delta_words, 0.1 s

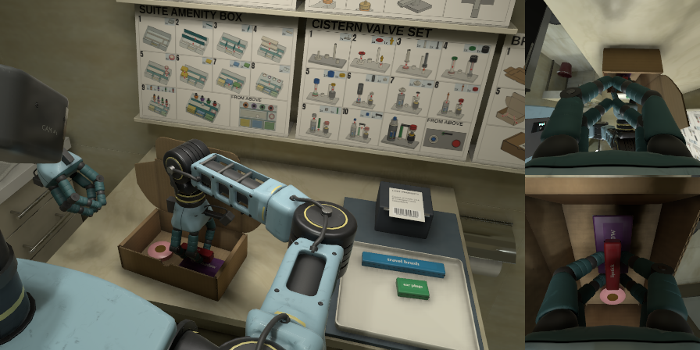R -128 645 691, 0 100 -1, -37 -1 -93, 14, tips 18 -15 130, 19 16 130, -19 16 130, -19 -15 130. L -334 557 726, 65 71 -27, 38 1 93, 0, tips 18 6 130, 19 -7 131, -19 -7 131, -19 6 131. Base. Camera 690, 1 55 84, 100 -2 0

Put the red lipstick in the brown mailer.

R down 15 near 1 tipaway 0 close 14t500511496i500482493m500482493r500518493 L right 0t500498500i500503498m500503499r500497498 B500500500
